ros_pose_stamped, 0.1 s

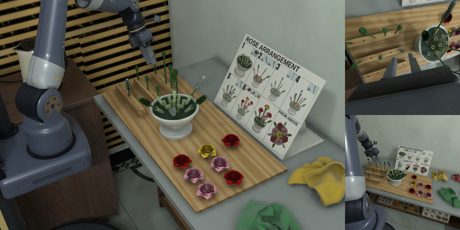R 512 146 1031, 18 -31 -93, 5 -94 32, 34. Base. Camera -77 -1223 1841, 35 73 -58, 88 -47 -6
pose: {position: {x: 0.5124, y: 0.1455, z: 1.0312}, orientation: {x: 0.982, y: 0.040, z: 0.085, w: 0.162}}
gripper: {position: 0.0338}
base: {forward: 0.0000, left: 0.0000, turn_left: 0.000}

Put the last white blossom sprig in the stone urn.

pose: {position: {x: 0.4744, y: 0.1734, z: 1.0149}, orientation: {x: 0.992, y: 0.023, z: 0.095, w: 0.082}}
base: {forward: 0.0001, left: 0.0000, turn_left: 0.000}
